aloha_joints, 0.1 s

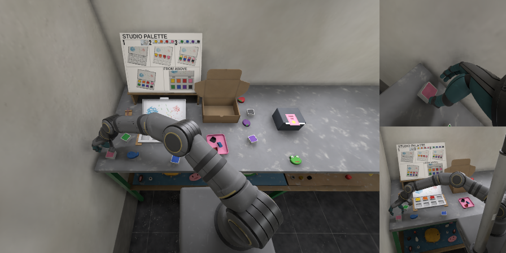R joints -38 68 33 54 -10 32 -38, 369 542 67, 0 0 -100, 3 100 0, 52, tips 13 7 104, 17 71 106, 3 72 106. Torso joints 589. Base. Head -1 54. Camera 13 158 732, 59 -2 -81, -2 -100 0
[-0.669, 1.194, 0.569, 0.947, -0.170, 0.562, -0.655, 0.64, 0.013, 0.007, 0.104, 0.017, 0.071, 0.106, 0.003, 0.072, 0.106, 0.589, 0.000, 0.000, 0.000, -0.025, 0.942]

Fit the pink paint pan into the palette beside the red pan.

[-0.667, 1.194, 0.569, 0.949, -0.170, 0.560, -0.655, 0.63, 0.013, 0.007, 0.104, 0.017, 0.072, 0.106, 0.003, 0.071, 0.106, 0.589, 0.000, 0.000, 0.000, -0.026, 0.942]
